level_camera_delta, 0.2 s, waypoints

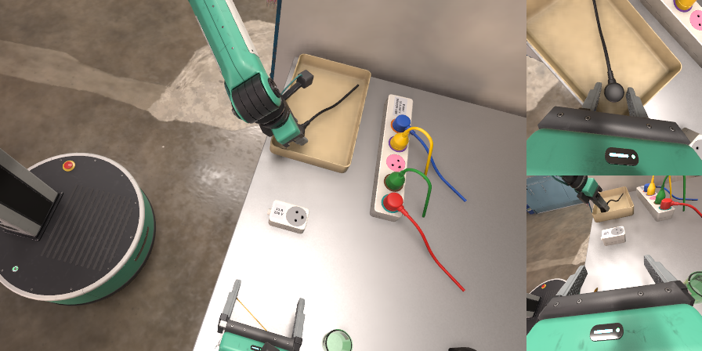R 39 692 70, 24 44 87, 96 1 -27, 108. L 111 736 445, 48 85 20, 39 0 -92, 47. Camera 779, 4 91 41, 100 -4 0

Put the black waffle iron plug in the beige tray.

R500501500501500501500 L498494499500500500510
